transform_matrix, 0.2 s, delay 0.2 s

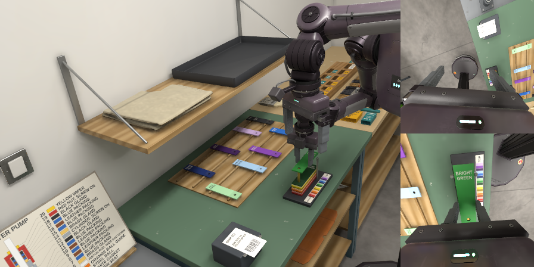R 265 -292 131, 0 0 -100, -42 91 0, 39. L 512 -6 445, 0 0 -100, 0 -100 0, 110. Base. Camera 1048 609 909, -35 -81 -47, -88 45 -13
right matrix: -0.907 -0.422 0.000 0.265 -0.422 0.907 -0.001 -0.292 0.000 -0.001 -1.000 0.131; gripper: 0.039
left matrix: 1.000 -0.001 -0.002 0.512 -0.001 -1.000 0.002 -0.006 -0.002 -0.002 -1.000 0.445; gripper: 0.110
base: 0.000 0.000 0.000

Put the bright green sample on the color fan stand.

right matrix: -0.907 -0.422 0.000 0.265 -0.422 0.907 -0.002 -0.292 0.001 -0.002 -1.000 0.121; gripper: 0.001
left matrix: 1.000 -0.001 -0.003 0.512 -0.001 -1.000 0.002 -0.005 -0.003 -0.002 -1.000 0.445
